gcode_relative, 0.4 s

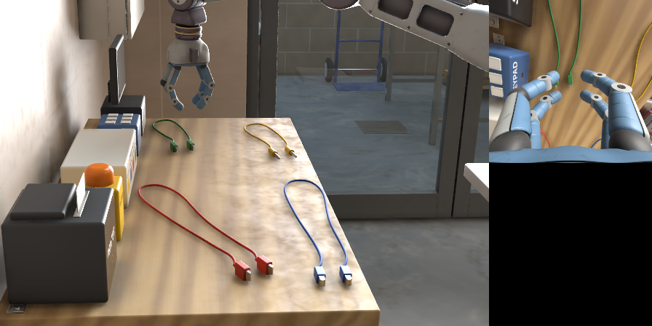R 942 -443 108, 2 -5 -100, -95 -31 0, 32, tips 18 -24 147, 18 24 146, -18 24 146, -18 -24 146. Base. Camera 892 1243 536, -5 -94 -32, -100 5 1

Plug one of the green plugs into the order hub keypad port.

G91 G1 X1.2 Y0.7 Z-42.7 A0.1 B0.1 C0.5 S32.3
